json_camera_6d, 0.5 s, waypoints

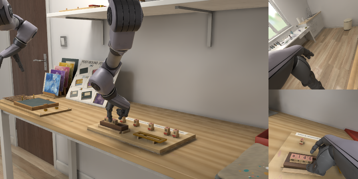R -77 125 1239, -16 89 42, 86 -8 50, 21, tips 15 20 124, 22 68 126, 5 43 72, -11 40 63, -27 38 58. L -621 -97 1427, -2 95 33, 96 -7 26, 96, tips 15 12 123, 26 -105 124, 5 -106 125, -16 -106 122, -40 -102 103. Camera 406, 0 -99 -17
{"right": {"position": [-0.077, 0.125, 1.239], "rotation": [-0.478, -0.440, 0.760, 0.863, -0.076, 0.499], "gripper": 0.021, "thumb": [0.015, 0.020, 0.124], "index": [0.022, 0.068, 0.126], "middle": [0.005, 0.043, 0.072], "ring": [-0.011, 0.040, 0.063], "little": [-0.027, 0.038, 0.058]}, "left": {"position": [-0.621, -0.097, 1.427], "rotation": [-0.268, -0.320, 0.909, 0.963, -0.065, 0.261], "gripper": 0.096, "thumb": [0.015, 0.012, 0.123], "index": [0.026, -0.105, 0.124], "middle": [0.005, -0.106, 0.125], "ring": [-0.016, -0.106, 0.122], "little": [-0.040, -0.102, 0.103]}}

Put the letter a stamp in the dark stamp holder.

{"right": {"position": [0.106, 0.120, 1.168], "rotation": [-0.485, -0.438, 0.757, 0.859, -0.077, 0.506], "gripper": 0.018, "thumb": [0.015, 0.024, 0.124], "index": [0.023, 0.069, 0.126], "middle": [0.005, 0.043, 0.074], "ring": [-0.011, 0.040, 0.066], "little": [-0.027, 0.038, 0.059]}, "left": {"position": [-0.620, -0.097, 1.427], "rotation": [-0.268, -0.320, 0.909, 0.963, -0.065, 0.261], "gripper": 0.096, "thumb": [0.015, 0.012, 0.123], "index": [0.026, -0.105, 0.124], "middle": [0.005, -0.106, 0.125], "ring": [-0.016, -0.106, 0.122], "little": [-0.040, -0.102, 0.103]}}
